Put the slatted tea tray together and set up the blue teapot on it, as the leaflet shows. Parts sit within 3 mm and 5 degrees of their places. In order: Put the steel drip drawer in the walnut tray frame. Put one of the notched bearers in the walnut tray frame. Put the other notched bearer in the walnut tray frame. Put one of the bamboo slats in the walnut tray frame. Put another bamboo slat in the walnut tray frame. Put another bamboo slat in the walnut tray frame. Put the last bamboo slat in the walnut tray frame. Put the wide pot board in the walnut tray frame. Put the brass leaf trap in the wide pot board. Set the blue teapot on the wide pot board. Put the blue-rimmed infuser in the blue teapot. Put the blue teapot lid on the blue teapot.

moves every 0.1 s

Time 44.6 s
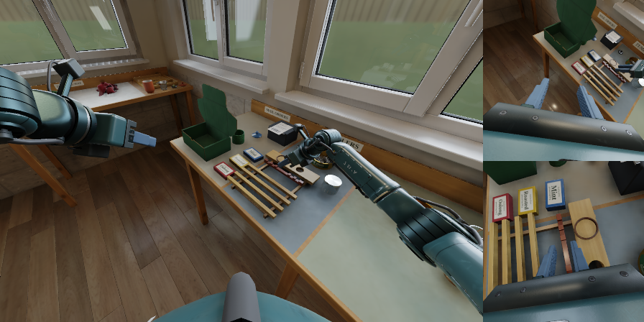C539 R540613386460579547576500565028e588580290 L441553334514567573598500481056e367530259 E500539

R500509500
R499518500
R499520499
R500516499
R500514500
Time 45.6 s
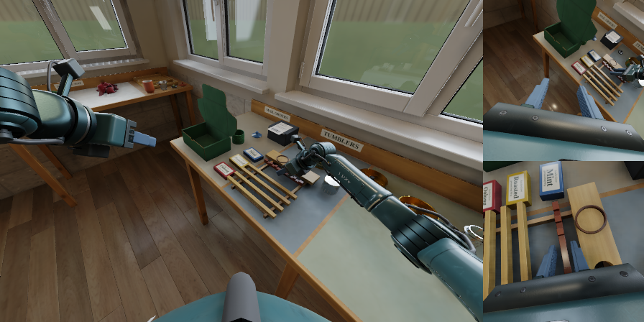C539 R540624386460579547576500565028e586583289 L441553334514567573598500481056e367530259 E500539

hold
R500500500
hold
hold
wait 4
R500489500
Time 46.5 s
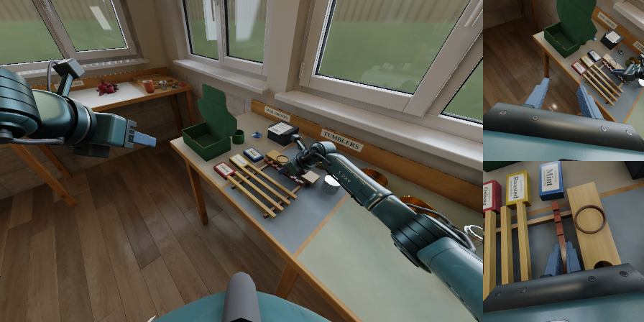C539 R540624386460579546576500565011e586583289 L441553334514567573598500481056e367530259 E500539

R501477500
R505469500501502500500
R510468499500504501500
R520470498500507501500e513494496
R528474497500511500500
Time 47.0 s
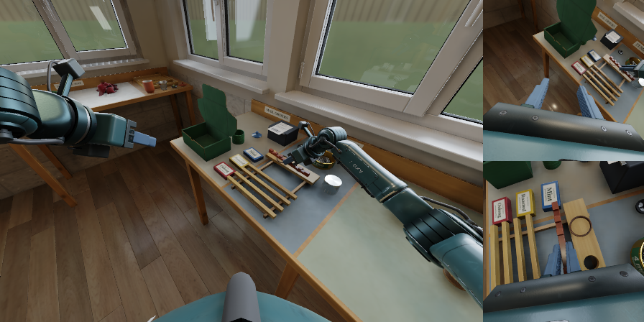C539 R545609385463579549580501560011e591579289 L441553334514567573598500481056e367530259 E500539

R536479496500514500500
R541482495500515500500
R544486494500516500500
R542490494500516500500
R534493496500513500500
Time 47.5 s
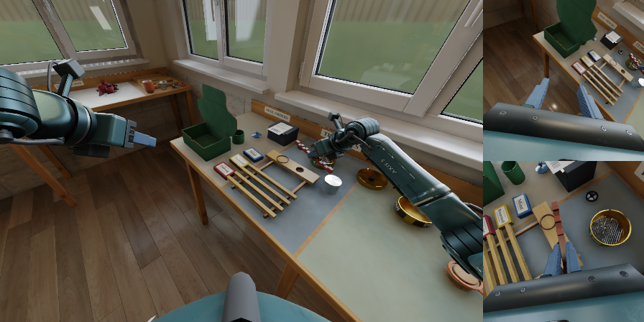C539 R566599382478579558594501535011e602576282 L441554334514567573598500481056e367530259 E500539

R524496497500509499500
R512498498500505499500
hold
hold
hold
B498499497
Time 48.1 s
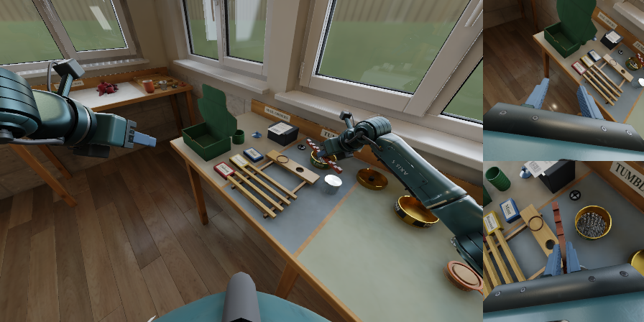C539 R573598381484579559596500526011e605575280 L441554334514567573598500481056e367530259 E500539

B492497489
B483494477
B473491465
B465488454
B459486444
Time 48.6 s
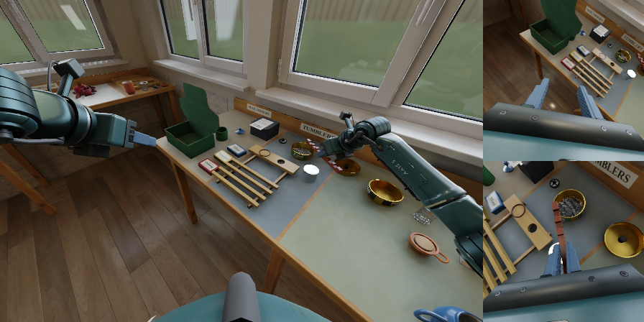C539 R573598381484579559596500526011e605575280 L441554334514567573598500481056e368530259 E500539

B453485436
B448484431
B445483427
B443483424
B443483423
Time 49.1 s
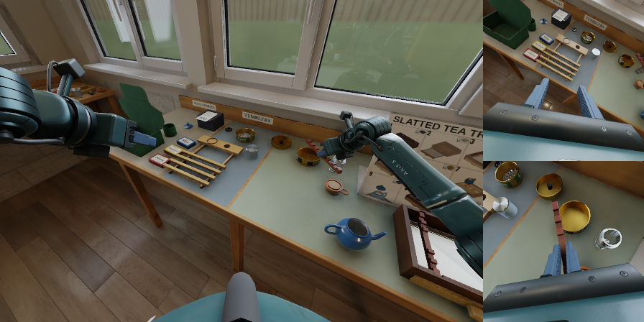C539 R573598381484579559596500526011e605575280 L441554334514567573598500481056e367530259 E500539

B445483426
B448484430
B452485435
B457487442
B464488452
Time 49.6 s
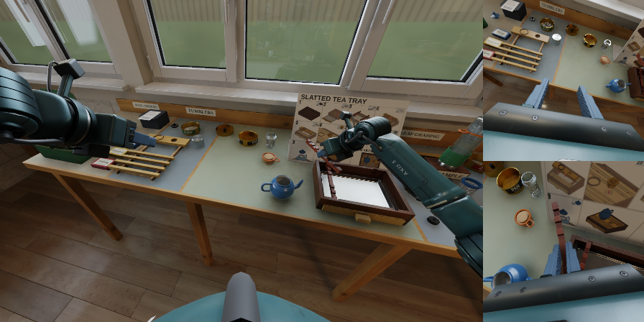C539 R573598381483579559596500527011e605575280 L441553334514567573598500481056e367530259 E500539

B472490462
B481493473
B490497485
hold
hold
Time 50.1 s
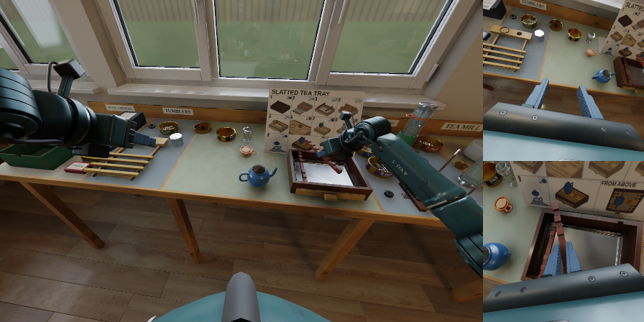C539 R573598381484579559596500527011e605575280 L441553334514567573598500481056e367530259 E500539

hold
R501500500
hold
hold
R511502499500504500500
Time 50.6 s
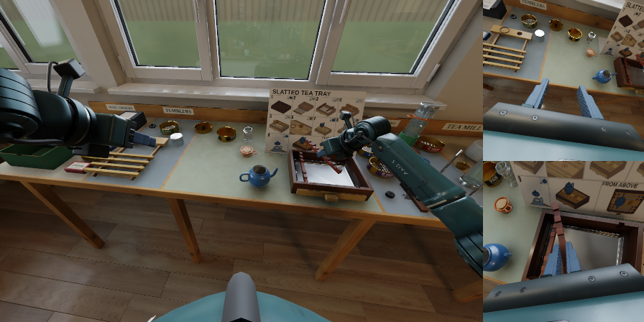C539 R573598381484579559596500526011e605575280 L441554334514567573598500481056e367530259 E500539

R522504498500509500500
R531506497500512500500
R536508497500514500500
R538510497500515500500
R538510497500516499500
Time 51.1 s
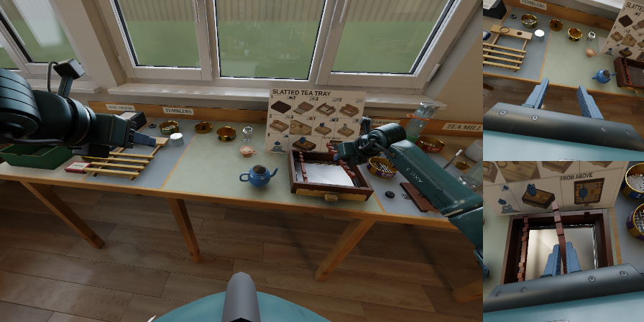C539 R592603379499579561600500501011e609575275 L441554334514567573598500481056e367530259 E500539

R536511496500515499500
R532512496500513500500
R520515498500508500500
R508515500
R501510500
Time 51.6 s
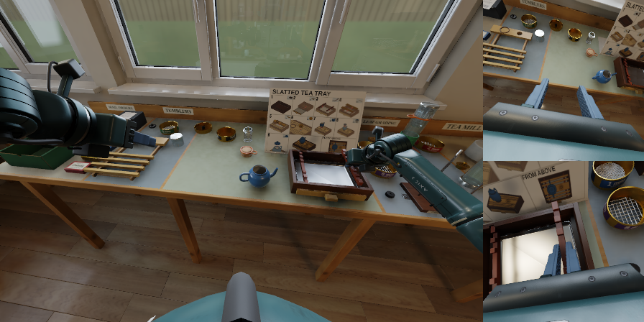C539 R603610378509579560599500485011e611576272 L441554334514567573598500481056e367530259 E500539

R500504499500500500500
hold
R500499500
hold
hold
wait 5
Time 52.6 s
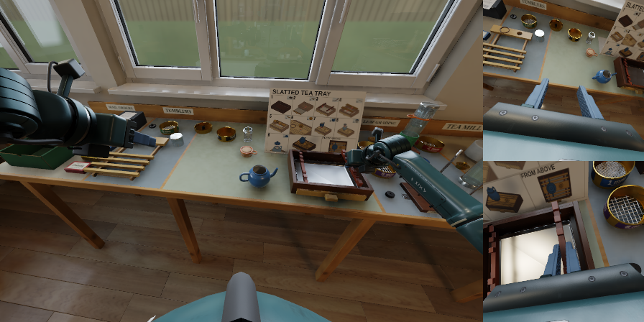C539 R603610378509579561599500485011e611577271 L441554334514567573598500481056e367530259 E500539

R500501502500500502500
R500501503500500503500
R501503502
R501505500
R500506500
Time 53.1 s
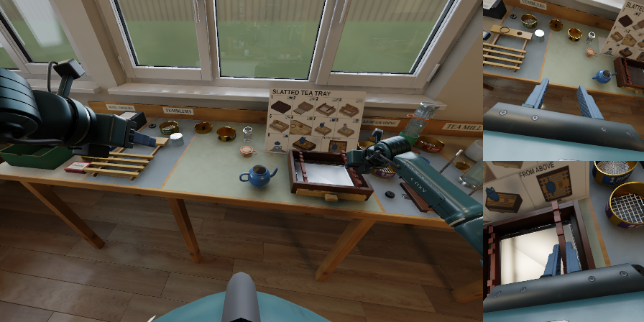C539 R603612379507579561599502485011e610577272 L441554334514567573598500481056e367530259 E500539

R499505500
R498503500
R498503500
R501503500
R503503499
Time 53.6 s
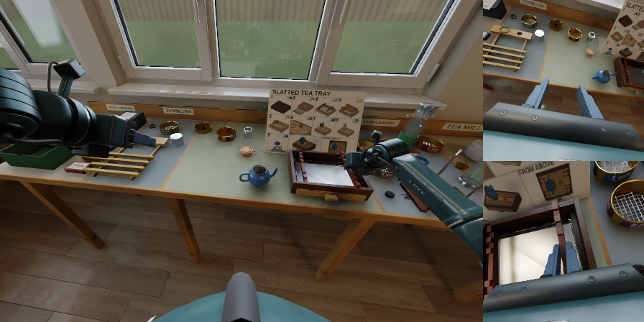C539 R603613379507579561599502485011e610578271 L441554334514567573598500481056e368530259 E500539

R502502500
R498502501
R499506501
R500510501
R501510500
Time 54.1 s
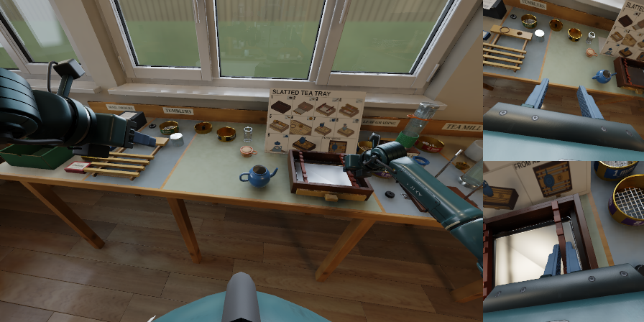C539 R603616379507579561599502485011e610578271 L441553334514567573598500481056e367530259 E500539

R501507500
R500504501
hold
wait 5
R500502501500500500510
R500502501500500500507
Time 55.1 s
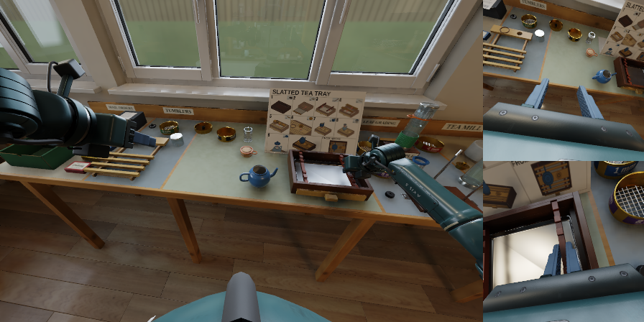C539 R603617379507579560599502485013e609579272 L441553334514567573598500481056e367530259 E500539

hold
hold
R500493500
R500483500
R496476500500499500500
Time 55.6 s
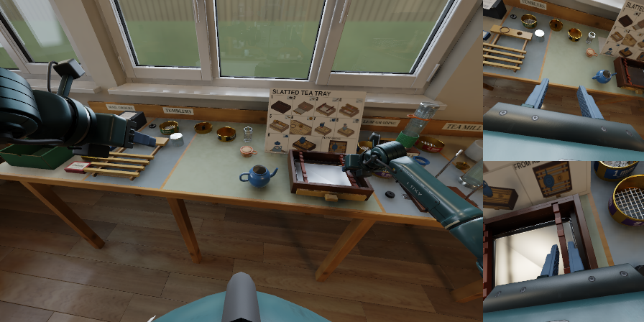C539 R603614379507579560599502485018e610578272 L441554334514567573598500481056e367530259 E500539

R487475501500496500500
R476478502500492500511
R466484502500489500500
R459489503500487500500
R455492504500485499500
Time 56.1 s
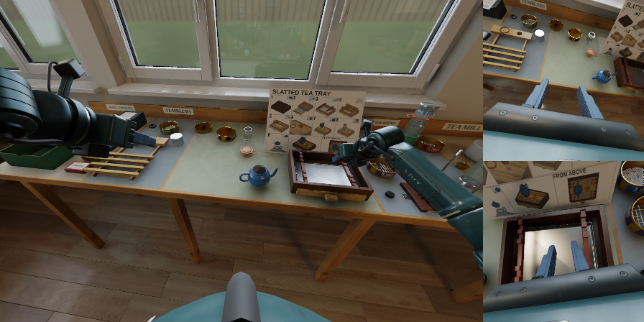C539 R591604380499579561600502498029e608576275 L441554334514567573598500481056e367530259 E500539

R457494503501486499500
R464496502500489500500
R477497502500493500500
R490499501
hold
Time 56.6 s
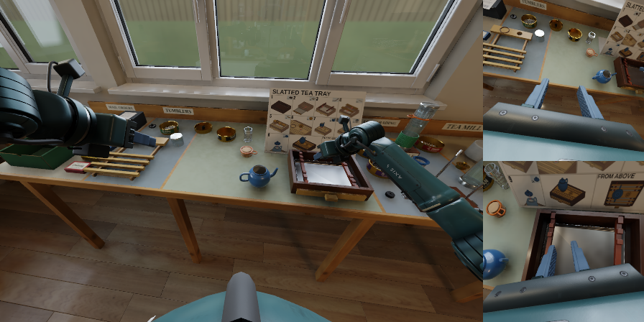C539 R573602381488579560598501518029e604576280 L441554334514567573598500481056e368530259 E500539

hold
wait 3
R501501501
hold
R500500500
hold
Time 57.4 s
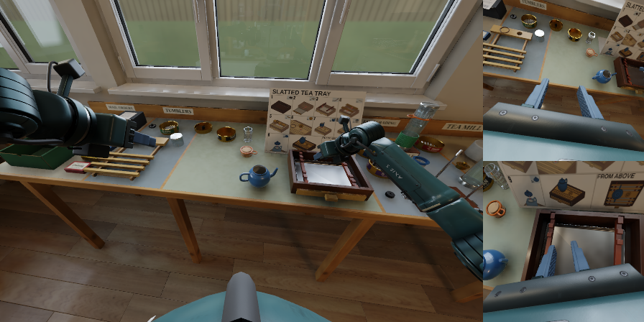C539 R573602381488579560598501518029e604576280 L441554334514567573598500481056e367530259 E500539

hold
B502500503
B505501510
B510501519
B515501530
B520502540
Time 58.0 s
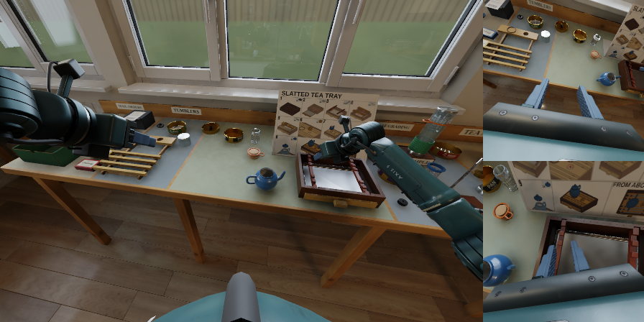C539 R573602381488579560598501518029e604576280 L441553334514567573598500481056e367530259 E500539

B525503549
B529504557
B532504564
B534504569
B537505573
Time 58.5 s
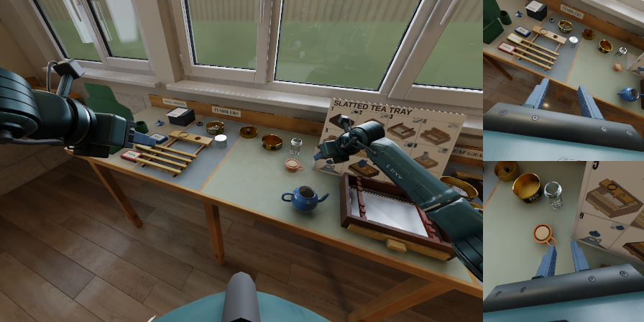C539 R573602381488579560598501518029e604576280 L441553334514567573598500481056e367530259 E500539

B539506577
B539506579
B539506579
B538505577
B537505575
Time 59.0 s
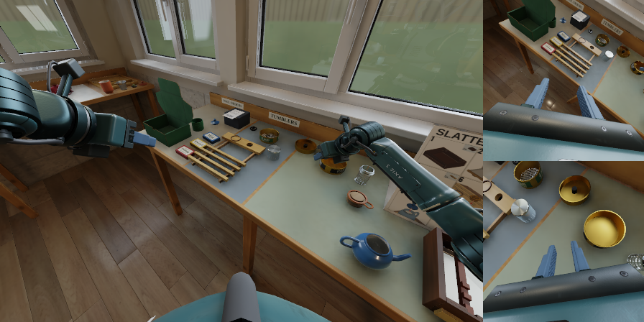C539 R573602381488579560598501518029e604576280 L441554334514567573598500481056e367530259 E500539

B535505571
B533505566
B530504559
B526503552
B521502543
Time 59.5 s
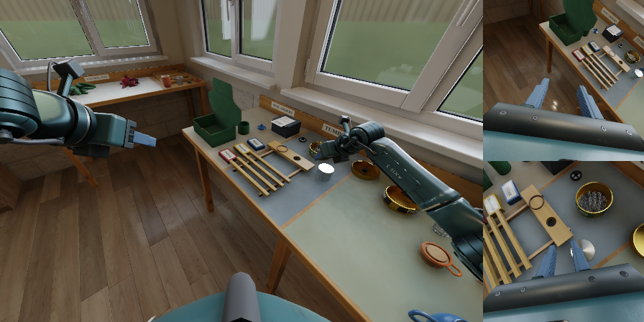C539 R573602381488579560598501518029e604576279 L441554334514567573598500481056e367530259 E500539

B517502534
B512501524
B507500513
hold
hold
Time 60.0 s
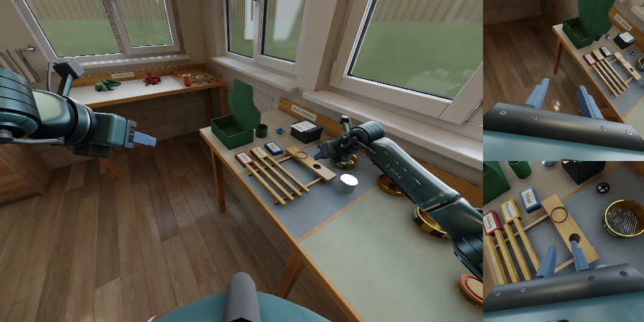C539 R573602381488579560598501518029e604576279 L441554334514567573598500481056e368530259 E500539

hold
hold
hold
R484501502500495500500
R466503504500489500500
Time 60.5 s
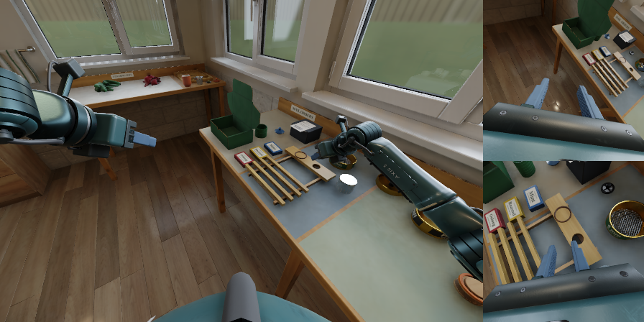C539 R568602382485579559597501523029e603577280 L441553334514567573598500481056e367530259 E500539

R454504505500485500500
R451506505500484499500
R453511504500485499500
R458514504500486500500
R473519502500491500500
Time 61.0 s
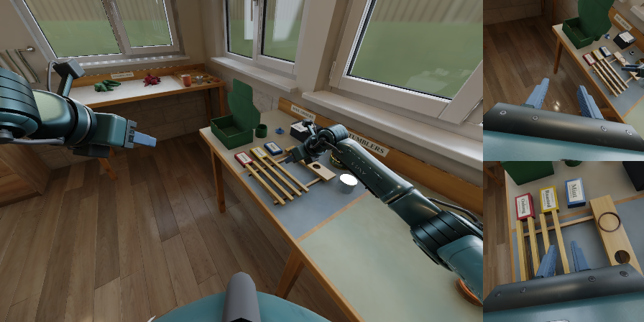C539 R544608385470579553587500549029e593578288 L441554334514567573598500481056e368530259 E500539

R489520501500496500500
R497514500
hold
hold
hold
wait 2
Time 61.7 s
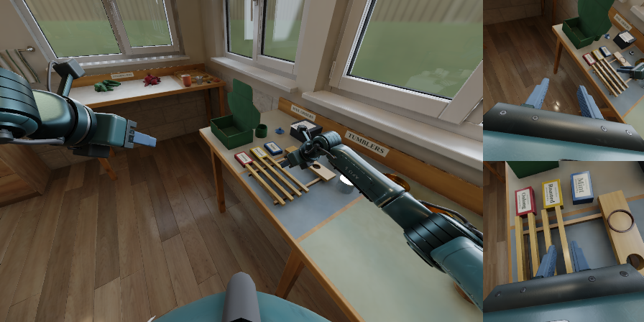C539 R543613385469579553587500550029e590580288 L441554334514567573598500481056e367530259 E500539

hold
hold
hold
R500500499
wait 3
R500509500
R500518501
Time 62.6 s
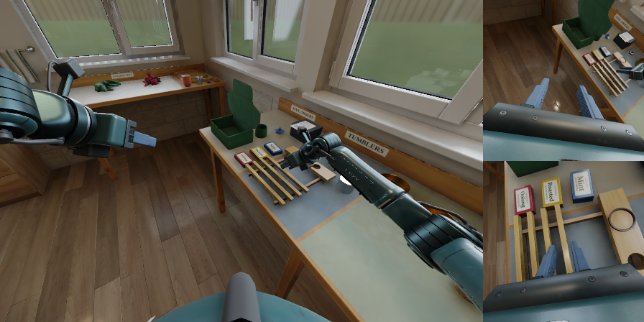C539 R543614384469579553587500550029e591581288 L441554334514567573598500481056e367530259 E500539

R499521501
R499517500
R500514499
R501512500
R500508500
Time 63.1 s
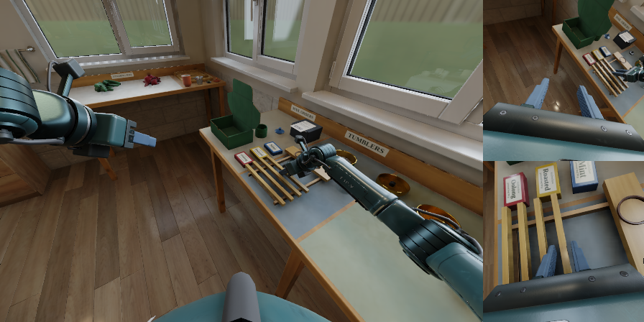C539 R543624385469579553587500550029e589584287 L441554334514567573598500481056e367530259 E500539

hold
hold
R500500500500500500471
hold
hold
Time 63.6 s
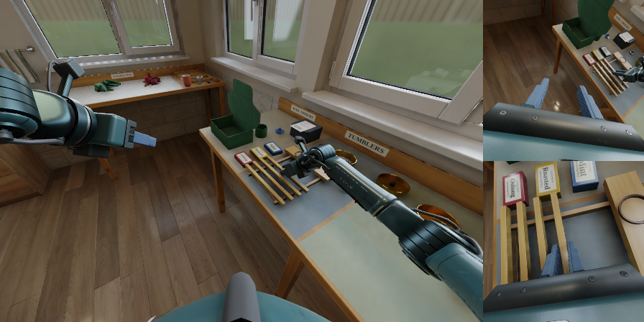C539 R543624385469579553587500550017e589584287 L441554334514567573598500481056e367530259 E500539

hold
hold
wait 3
R500488500
R501476500
R503469499500498500500
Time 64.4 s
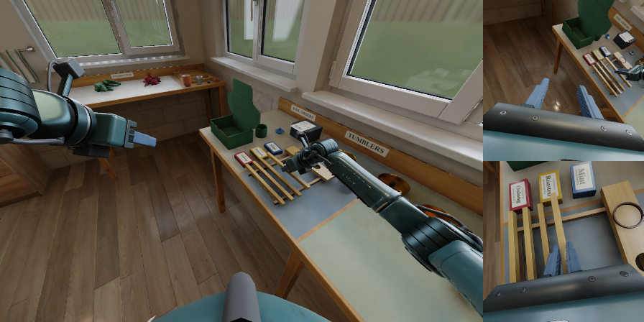C539 R543617384469579553586500550012e590582287 L441554334514567573598500481056e367530259 E500539

R506467498500496500500
R512467496500492500500
R517469493500488500500
R521474491500485501500
R523480491500484501500
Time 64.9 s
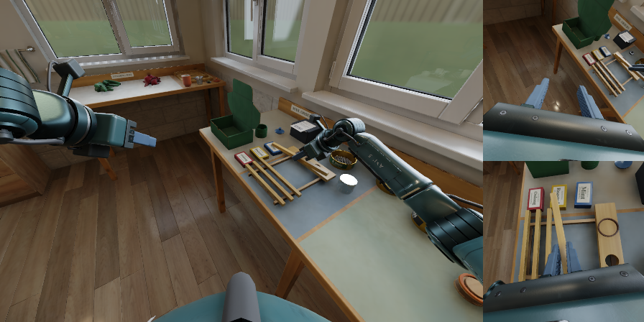C539 R551601381459579546574500567012e597575287 L441554334514567573598500481056e367530259 E500539

R521487492499485500500
R516491493500489500500
R509496496500494500500
hold
hold
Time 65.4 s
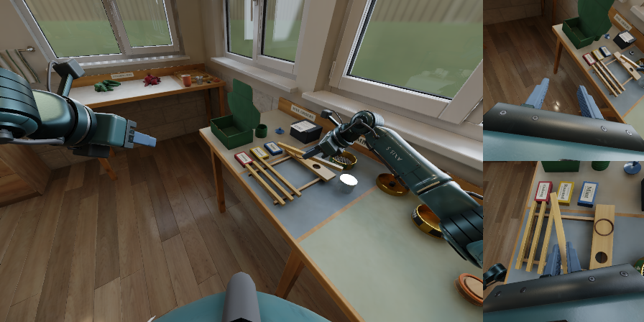C539 R557598378453579539564500577012e601572286 L441554334514567573598500481056e367530259 E500539

hold
B499500499
B495497493
B487493483
B478488471
B469483459
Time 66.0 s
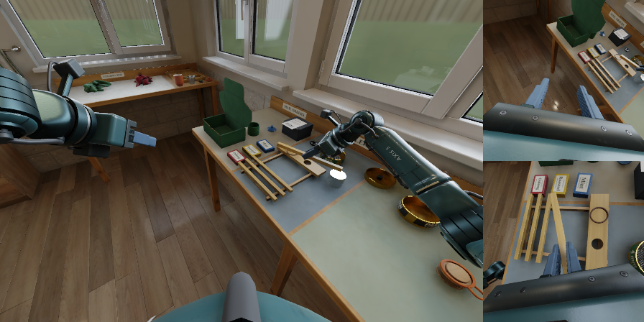C539 R557598378453579539564500577012e601572286 L441554334514567573598500481056e368530259 E500539

B462479448
B455476440
B449474433
B445472428
B443472425
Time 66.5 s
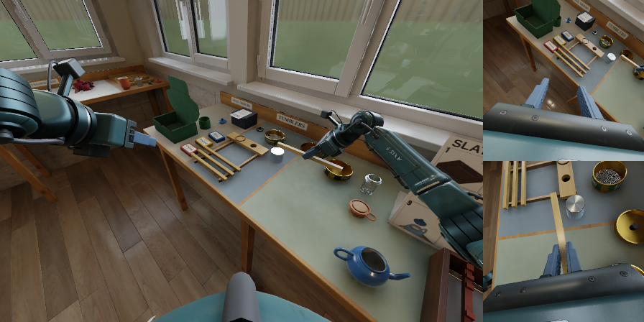C539 R557598378453579539564500577012e601572286 L441554334514567573598500481056e367530259 E500539

B443472424
B444472425
B446473429
B451474434
B456477441
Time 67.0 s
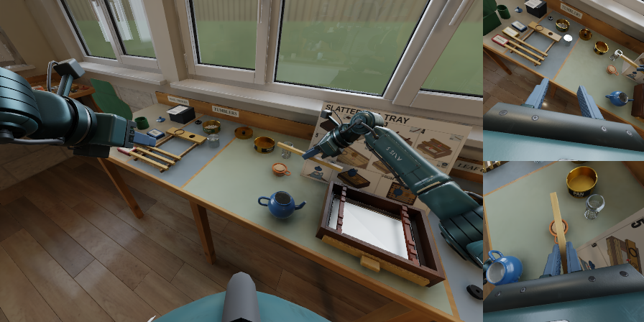C539 R557598379453579540564500577012e600572286 L441553334514567573598500481056e367530259 E500539

B463481450
B471485461
B480488472
B488493484
hold
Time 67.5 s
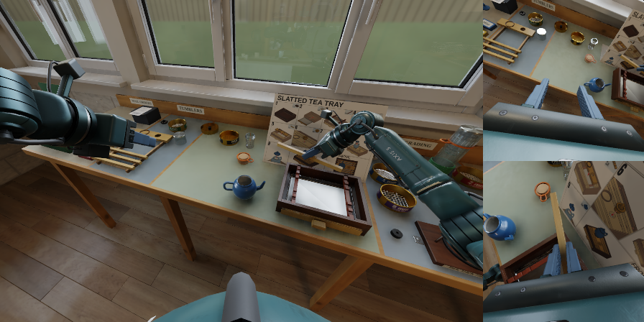C539 R557598379453579540564500577012e600572286 L441553334514567573598500481056e367530259 E500539

hold
hold
hold
hold
hold
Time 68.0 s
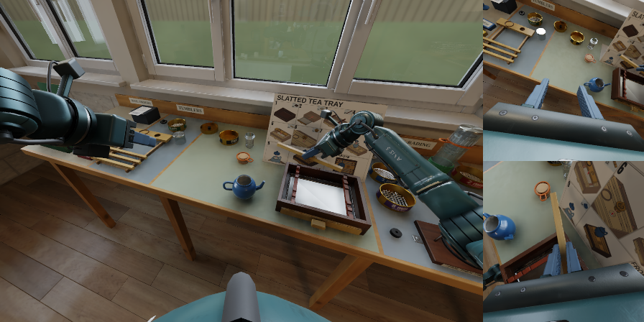C539 R557598379453579539564500577012e601572286 L441553334514567573598500481056e367530259 E500539

hold
R508503496500495500500
R516506492500490500500
R522509489500486500500
R524511488499484500500
